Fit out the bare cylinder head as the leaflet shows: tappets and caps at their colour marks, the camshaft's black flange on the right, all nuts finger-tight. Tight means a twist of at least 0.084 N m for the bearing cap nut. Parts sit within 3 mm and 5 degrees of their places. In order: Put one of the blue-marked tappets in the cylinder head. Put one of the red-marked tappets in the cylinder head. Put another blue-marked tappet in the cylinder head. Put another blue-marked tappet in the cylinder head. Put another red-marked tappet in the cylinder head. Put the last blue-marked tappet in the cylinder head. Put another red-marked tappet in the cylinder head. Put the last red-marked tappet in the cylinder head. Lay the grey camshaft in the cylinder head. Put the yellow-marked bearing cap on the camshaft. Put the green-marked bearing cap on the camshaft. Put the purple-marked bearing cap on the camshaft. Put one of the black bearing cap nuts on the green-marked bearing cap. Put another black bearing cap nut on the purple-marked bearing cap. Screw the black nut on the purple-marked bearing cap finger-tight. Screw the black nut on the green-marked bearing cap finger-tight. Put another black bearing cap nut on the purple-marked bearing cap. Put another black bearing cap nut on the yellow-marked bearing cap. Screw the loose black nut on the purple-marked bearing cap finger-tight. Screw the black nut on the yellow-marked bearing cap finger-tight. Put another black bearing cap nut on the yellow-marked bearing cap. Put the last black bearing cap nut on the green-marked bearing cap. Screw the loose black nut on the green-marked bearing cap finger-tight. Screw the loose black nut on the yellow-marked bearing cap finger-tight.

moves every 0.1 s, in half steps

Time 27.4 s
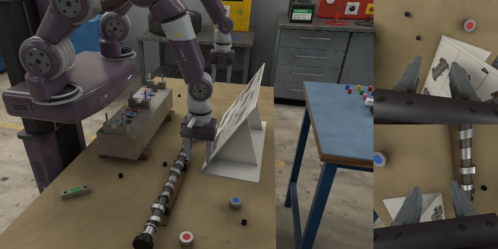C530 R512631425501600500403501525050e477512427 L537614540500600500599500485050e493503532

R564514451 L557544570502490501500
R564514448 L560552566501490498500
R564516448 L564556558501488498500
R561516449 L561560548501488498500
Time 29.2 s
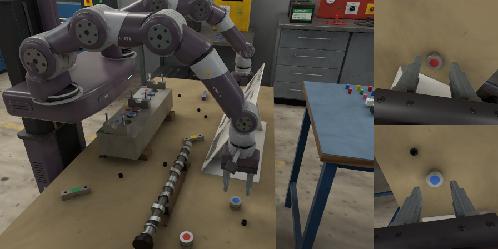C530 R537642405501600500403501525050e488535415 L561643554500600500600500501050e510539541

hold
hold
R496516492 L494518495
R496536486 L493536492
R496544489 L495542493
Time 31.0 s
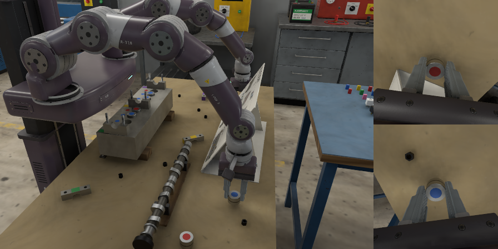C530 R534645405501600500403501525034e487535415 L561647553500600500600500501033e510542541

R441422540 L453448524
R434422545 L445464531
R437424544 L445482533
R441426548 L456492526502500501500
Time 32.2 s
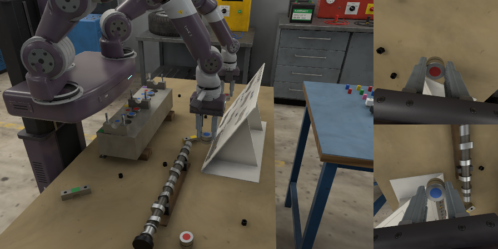C530 R516616436501600500403501525034e472504433 L547639563500600500600500501033e504528547

hold
hold
hold
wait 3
B497497500
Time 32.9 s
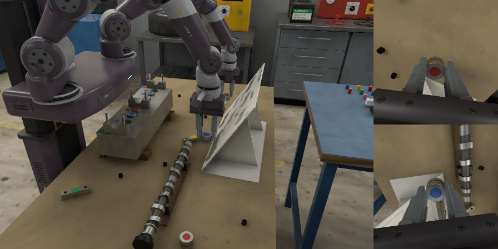C530 R516616436501600500403501525034e472504433 L547639563500600500600500501033e504528547

B489490500
L494496498 B478480500
B468470501
B461464501
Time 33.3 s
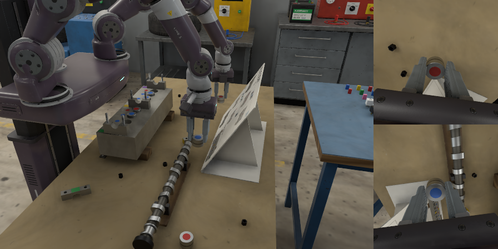C530 R507616431500600500403500525034e462503428 L537640558500600500600500501033e493528542

B459462501
B461464500
B467469500
B475477501
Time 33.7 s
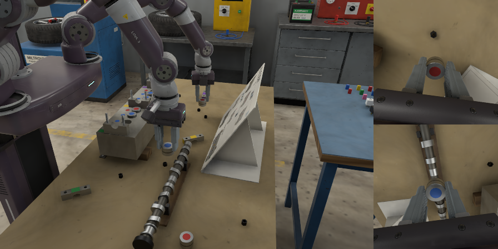C530 R486616419501600500403501525034e443504417 L516639546500600501600500501033e474529531

B487488501
hold
hold
hold
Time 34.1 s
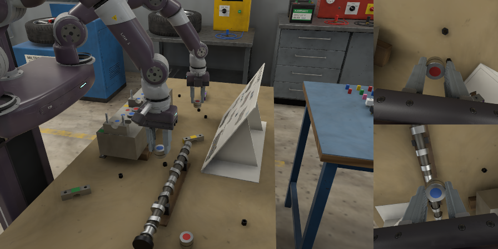C530 R483616418501600500403501524034e439504415 L513639545500600500600500501033e470529529

hold
hold
hold
hold
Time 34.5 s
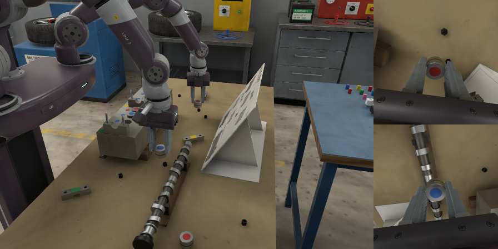C530 R483616418501600500403501524034e439504415 L513639545500600500600500501033e470528529

hold
R493486525 L474474487500504500500
R483474553 L449446475500508500500
R476476575 L431430465500510500500
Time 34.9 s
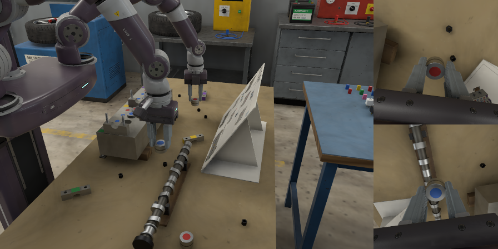C530 R483614422501600500403501524034e437502418 L510636543500600501600500499033e467521528

R476488585 L423428459499510502500
R478496592 L421430458499510502500
R479496593 L420434459499510502500
R478494592 L417438457500512503500
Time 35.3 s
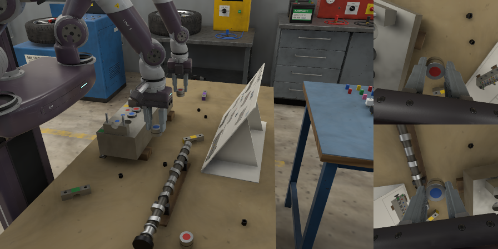C530 R478612443501600499403501525034e434501429 L492620535501600501600499491033e455503522

R476492591 L414442454500512503500
R472490590 L409444454499512502500
R463490585 L409444454498510503500
R446494577 L411446455498510503500
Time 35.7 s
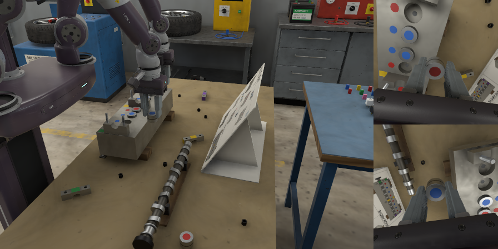C530 R472610462501600500403501525034e430501440 L474608525501600501599499483033e440490515

R432500566 L414452454499512502500
R421504552 L421480458499510502500
R415508540 L435514466500508503500
R421516529 L462554480
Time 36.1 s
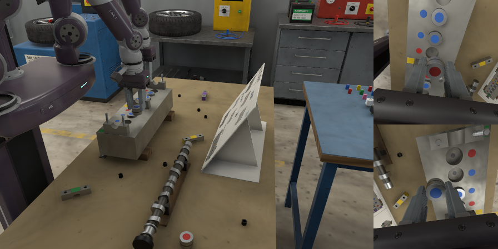C530 R456611475501600500403501525034e422500447 L457604517500600501597500476033e428484510

R435524520 L488578493
R463532509 L498572499
R486534502 L500552500
R497522498 L497526498
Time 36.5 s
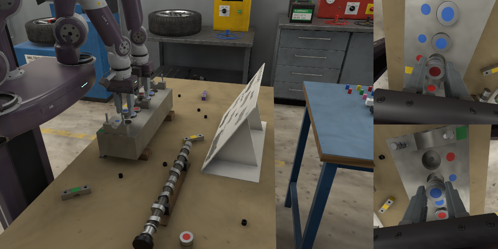C530 R447618478500600500403500524034e420502451 L456619517499600500597501475033e440493513

hold
R497498498 L497496498
hold
R498500499
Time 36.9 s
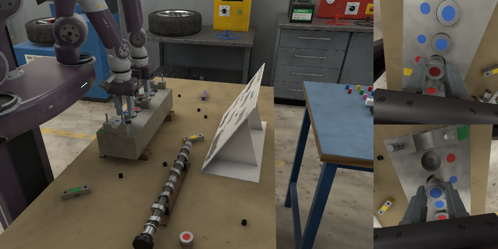C530 R447619478501600501403500524034e420503451 L456620517500600501597500475033e441494513

R498502496 L502500497
R497504495 L505500497498500499500
R497504495 L502502497
R498506496 L500504497
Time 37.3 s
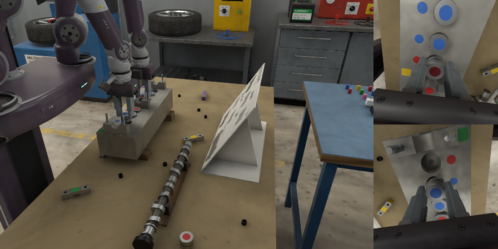C530 R447620477500600501403500524034e421503451 L457620517500600500597500475033e442495513

R498514499 L497512498
R498520499 L497518498
R497522498e506510505 L498522499e506522502
R497520498e506508505 L498520499e502522501
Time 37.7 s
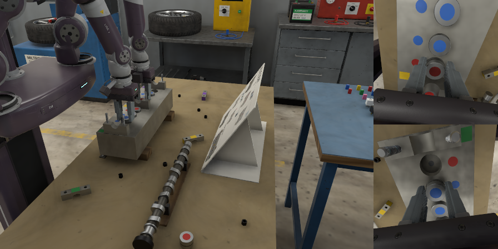C530 R447623477500600501403500524034e422506453 L457624516500600500597500475033e444498514

R498512499 L498510499
hold
hold
hold
hold
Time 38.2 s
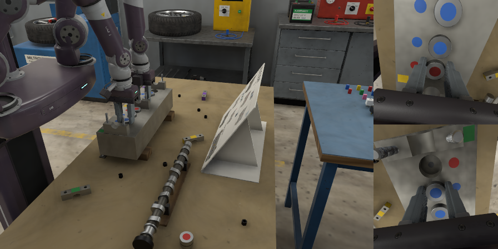C530 R447626477501600501403500524034e423507453 L457626516500600500597500475033e444500514

hold
L501498498
hold
hold
R498500499500502500517 L500500497500500500517
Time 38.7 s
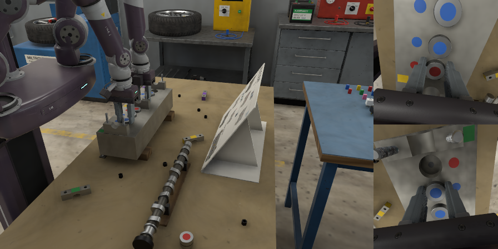C530 R447626477501600501403500525034e423507453 L457626516500600500597500475034e444500514

hold
hold
hold
R502482494 L497484500
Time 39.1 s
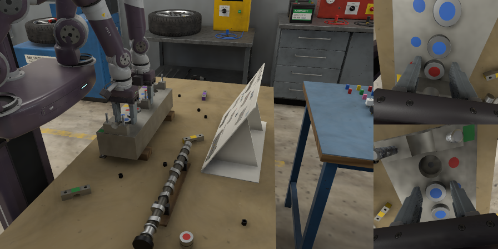C530 R447626477501600501403500525051e423507454 L457626516500600500597500475050e445500513

R512454489 L496460502
R534446476 L483452515501498498500
R564462458 L464466535500496500500
R585482447 L452484554500494500500
